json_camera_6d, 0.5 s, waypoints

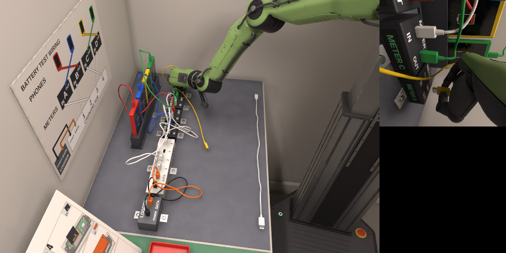R -38 -187 1231, 1 -21 98, -99 -14 -2, 0, tips 17 36 106, 19 55 109, 7 45 63, -10 43 56. Base. Camera 824, 0 -69 -73
{"arm": {"position": [-0.038, -0.187, 1.231], "rotation": [-0.140, 0.967, 0.214, -0.990, -0.139, -0.019], "gripper": 0.000, "thumb": [0.017, 0.036, 0.106], "index": [0.019, 0.055, 0.109], "middle": [0.007, 0.045, 0.063], "ring": [-0.010, 0.043, 0.056]}, "base": [0.000, 0.000, 0.000]}

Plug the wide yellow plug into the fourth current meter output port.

{"arm": {"position": [-0.040, -0.180, 1.233], "rotation": [-0.144, 0.966, 0.215, -0.989, -0.145, -0.011], "gripper": 0.000, "thumb": [0.021, 0.056, 0.093], "index": [0.023, 0.036, 0.094], "middle": [0.007, 0.044, 0.063], "ring": [-0.010, 0.043, 0.056]}, "base": [0.000, 0.000, 0.000]}
